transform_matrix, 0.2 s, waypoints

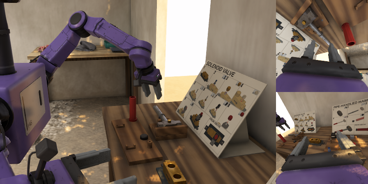R 431 -414 1030, 86 50 -7, 50 -87 -2, 94. L 560 160 983, 27 33 -90, -79 62 -1, 45. Base. Camera 456 -832 1329, 4 95 -32, 100 -4 0
right matrix: 0.072 0.500 0.863 0.431 0.014 -0.866 0.501 -0.414 0.997 -0.024 -0.069 1.030; gripper: 0.094
left matrix: -0.554 -0.786 0.275 0.560 -0.712 0.618 0.332 0.160 -0.431 -0.012 -0.902 0.983; gripper: 0.045
base: 0.000 0.000 0.000

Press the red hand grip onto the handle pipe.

right matrix: 0.072 0.499 0.863 0.431 0.014 -0.866 0.500 -0.413 0.997 -0.024 -0.070 1.030
left matrix: -0.419 -0.881 0.217 0.505 -0.790 0.472 0.390 0.207 -0.447 -0.008 -0.895 0.983; gripper: 0.048
